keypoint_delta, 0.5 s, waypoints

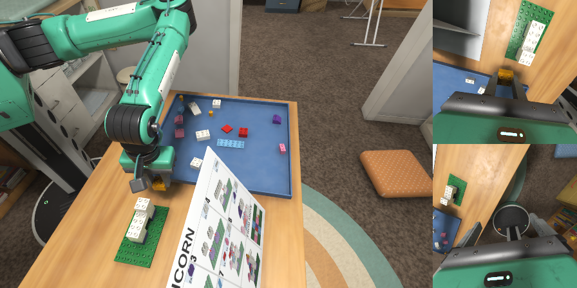R -506 297 137, 0 100 0, -87 0 -49, 110. L -162 494 291, 1 100 1, -100 1 6, 31. Base. Camera 1398, -2 77 64, 100 3 0

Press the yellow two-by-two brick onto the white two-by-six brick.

R500500500500499500500499500 L447510424531499500470500500 B500500500
